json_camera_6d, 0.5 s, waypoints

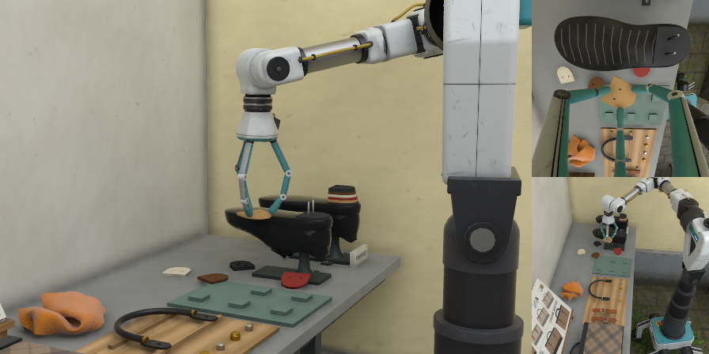R -20 66 1627, -1 99 15, 56 14 -82, 46, tips 0 -28 198, 27 15 199, -26 15 199. Base. Camera 477, 0 -99 -15
{"arm": {"position": [-0.020, 0.066, 1.627], "rotation": [0.827, -0.074, 0.558, 0.562, 0.135, -0.816], "gripper": 0.046, "thumb": [0.000, -0.028, 0.198], "index": [0.027, 0.015, 0.199], "middle": [-0.026, 0.015, 0.199]}, "base": [0.000, 0.000, 0.000]}

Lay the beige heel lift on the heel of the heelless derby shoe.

{"arm": {"position": [0.057, 0.027, 1.633], "rotation": [0.461, -0.133, 0.877, 0.887, 0.074, -0.455], "gripper": 0.032, "thumb": [0.000, -0.014, 0.195], "index": [0.006, 0.004, 0.193], "middle": [-0.006, 0.003, 0.193]}, "base": [0.000, 0.000, 0.000]}
